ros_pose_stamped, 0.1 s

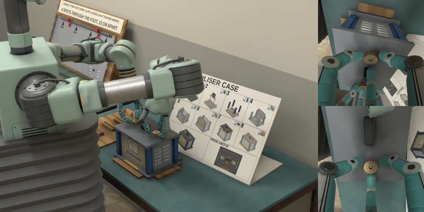R 426 10 146, -6 20 -98, 97 -24 -11, 33, tips 0 -24 147, 22 12 147, -21 12 146. L 389 126 149, 7 -19 -98, 52 84 -13, 32, tips 0 24 147, 21 -12 146, -21 -12 147. Base. Camera -61 -1397 909, 30 86 -41, 94 -35 -3
right_pose: {position: {x: 0.4259, y: 0.0104, z: 0.1462}, orientation: {x: -0.785, y: -0.611, z: -0.037, w: 0.097}}
right_gripper: {position: 0.0329}
right_thumb: {thumb_x: 0.0000, thumb_y: -0.0241, thumb_z: 0.1466}
right_index: {index_x: 0.0217, index_y: 0.0122, index_z: 0.1466}
right_middle: {middle_x: -0.0210, middle_y: 0.0124, middle_z: 0.1462}
left_pose: {position: {x: 0.3887, y: 0.1265, z: 0.1486}, orientation: {x: 0.268, y: 0.958, z: -0.084, w: 0.059}}
left_gripper: {position: 0.0322}
left_thumb: {thumb_x: 0.0000, thumb_y: 0.0243, thumb_z: 0.1466}
left_index: {index_x: 0.0208, index_y: -0.0119, index_z: 0.1464}
left_middle: {middle_x: -0.0209, middle_y: -0.0119, middle_z: 0.1470}
base: {forward: 0.0000, left: 0.0000, turn_left: 0.000}

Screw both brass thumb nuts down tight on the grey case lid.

right_pose: {position: {x: 0.4260, y: 0.0103, z: 0.1449}, orientation: {x: -0.537, y: -0.837, z: -0.068, w: 0.083}}
right_gripper: {position: 0.0327}
right_thumb: {thumb_x: 0.0000, thumb_y: -0.0236, thumb_z: 0.1466}
right_index: {index_x: 0.0217, index_y: 0.0124, index_z: 0.1465}
right_middle: {middle_x: -0.0208, middle_y: 0.0124, middle_z: 0.1462}
left_pose: {position: {x: 0.3882, y: 0.1262, z: 0.1471}, orientation: {x: -0.061, y: 0.993, z: -0.101, w: 0.028}}
left_gripper: {position: 0.0327}
left_thumb: {thumb_x: 0.0000, thumb_y: 0.0241, thumb_z: 0.1467}
left_index: {index_x: 0.0211, index_y: -0.0120, index_z: 0.1465}
left_middle: {middle_x: -0.0207, middle_y: -0.0119, middle_z: 0.1471}
